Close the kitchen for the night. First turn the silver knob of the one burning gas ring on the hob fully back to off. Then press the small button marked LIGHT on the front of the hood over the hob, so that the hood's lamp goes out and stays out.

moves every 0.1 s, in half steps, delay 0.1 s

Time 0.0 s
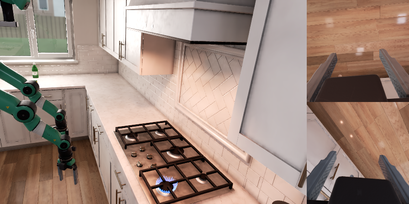C521 R400718492501600502404501527080e363609479 L364718569500600500539500408080e325610562

hold
R504508501502494494500
R509522504503484485500
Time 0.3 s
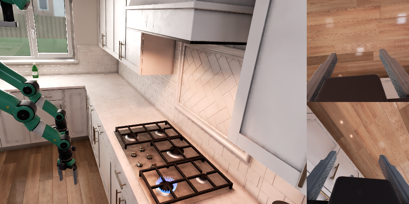C521 R400718492501600502404501527080e363609479 L364718569500600500539500408080e325610562

R519536508504468473500
R527542511504450462500
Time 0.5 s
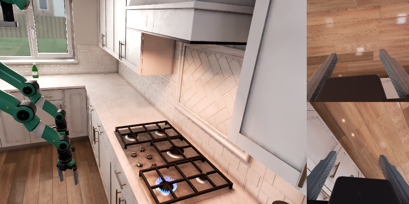C521 R401720492505600503403505523080e362609479 L364718569500600500539500408080e325610562

R533532513501440460500
R525518510499454470500
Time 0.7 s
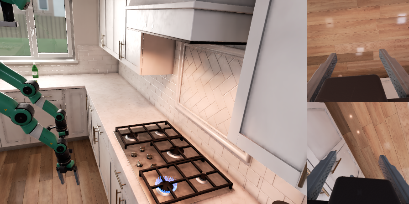C521 R403724493515599505401515509080e360613479 L364718569500600500539500408080e325610562

R515506506498474484500
R505502503
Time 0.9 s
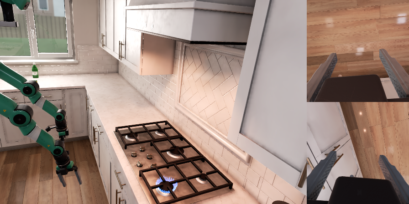C521 R405725494523597508403523495080e358614478 L364718569500600500539500408080e325610562

R502500501501498498500
hold
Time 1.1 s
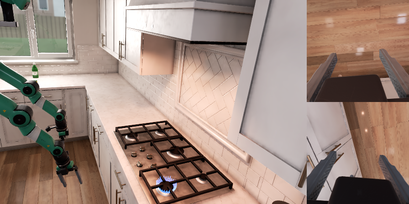C521 R405725494524597508403524493080e358614478 L364718569500600500539500408080e325610562

hold
hold
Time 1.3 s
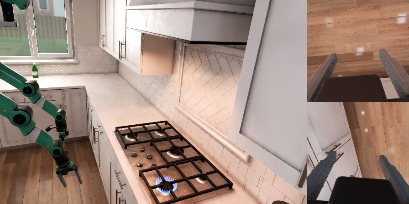C521 R405725494524597508403524493080e358614478 L364718569500600500539500408080e325610562

hold
R503500499498498499500
R506502502498490496500
R511502505497482493500
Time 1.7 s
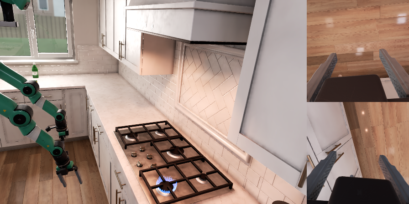C521 R405725494524597508403525493080e358614478 L364718569500600500539500408080e325610562

R519502508496470488500
R523500509492462483500e466534489
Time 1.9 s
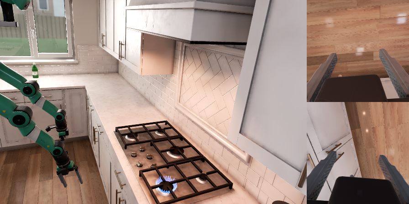C521 R406725494525596508404526489080e357615478 L364718569500600500539500408080e325610562

R528496512490452479500e457540488
R528490512486444474500e449544487
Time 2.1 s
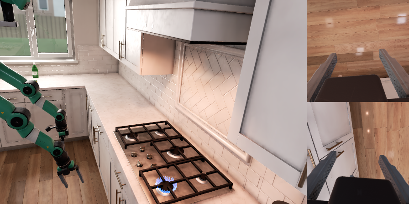C521 R408725495528596510407529480080e355618477 L364718569500600500539500408080e325610562

R528484512483438472500e439548483
R525476510479434467500e430550479
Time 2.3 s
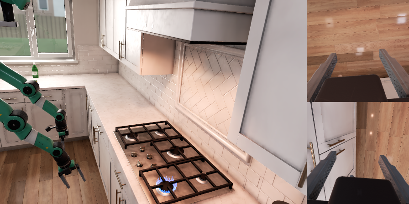C521 R410725496532594511413534466080e351621476 L364718569500600500539500408080e325610562

R520468509478432465500
R514458507474432463500
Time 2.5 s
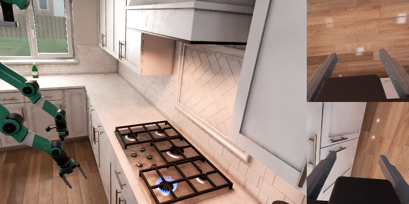C521 R412723497538592513424539449080e346625475 L364718569500600500539500408080e325610562

R510450507473434465500
R504446505472438464500
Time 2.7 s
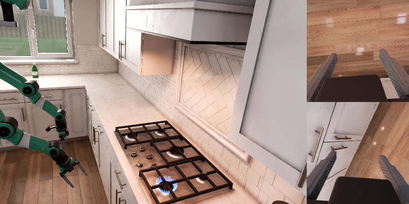C521 R414720498545588515439542433080e340629473 L364718569500600500539500408080e325610562

R499444502472444466500
R496444499473450469500
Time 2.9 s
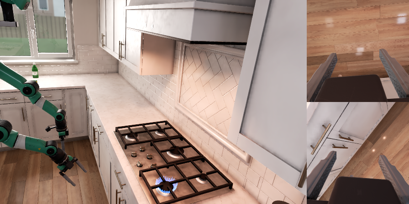C521 R414716498550585516457541420080e334632471 L364718569500600500539500408080e325610562

R494448498476458474500
R494456498480466479500
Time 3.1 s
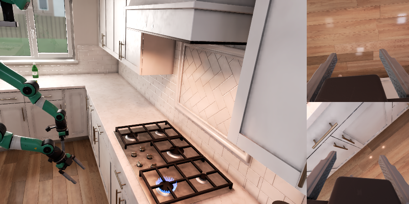C521 R414711498555581518473538412080e328634469 L364718569500600500539500408080e325610562

R494466498485476483500
R496478499491486489500
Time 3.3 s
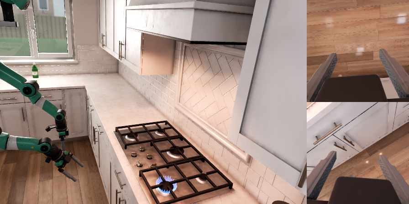C521 R413707498559579519485534407080e324636467 L364718569500600500539500408080e325610562

R497488501
hold
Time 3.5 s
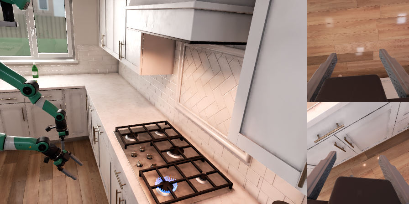C521 R413705498561577520491531405080e321636466 L364718569500600500539500408080e325610562

hold
hold
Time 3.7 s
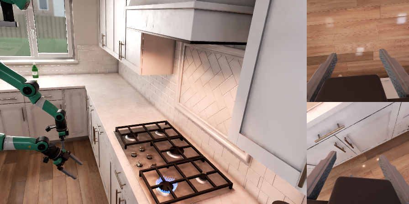C521 R413704498561577520492530405080e321636466 L364718569500600500539500408080e325610562

hold
B501499505
B502497514
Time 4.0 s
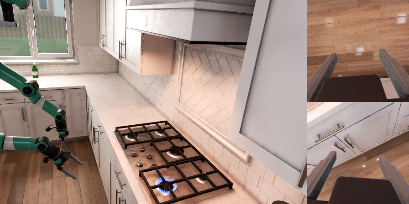C521 R413704498561577520492530405080e321636466 L364718569500600500539500408080e325610562

B504494524
B506491533
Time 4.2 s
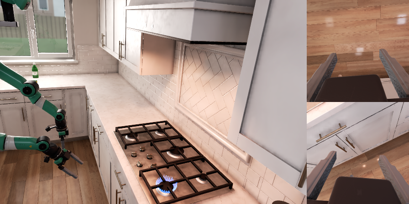C521 R413704500561577521495530405080e322636466 L363718570500600500541500409080e325610562

B508489542
B509488551
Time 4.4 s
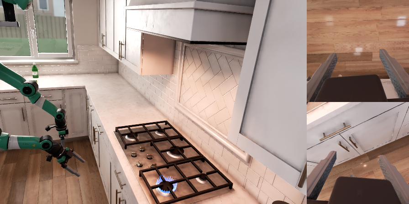C521 R416704505560577524499530405080e325636467 L362718572500600500546500411080e324610563

R500500500500498500500 B511486560
B512484567
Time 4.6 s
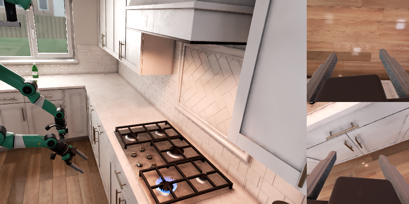C521 R418704513558577528506530405080e330636468 L359718576500600500552500415080e322610564

B513482573
R500500500500500500500 B514482578
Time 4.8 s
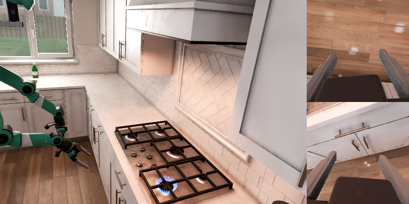C521 R420704524555577534516530406080e337636470 L356718581500600500560500420080e320610565

B516481582
B516480585
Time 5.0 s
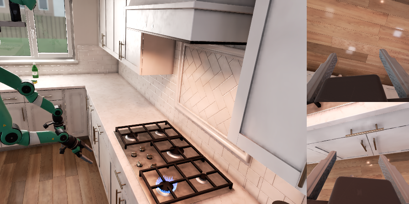C521 R422704536551577540526530408080e345636474 L351718586500600500569500427080e318610566

B516479588
B516479589
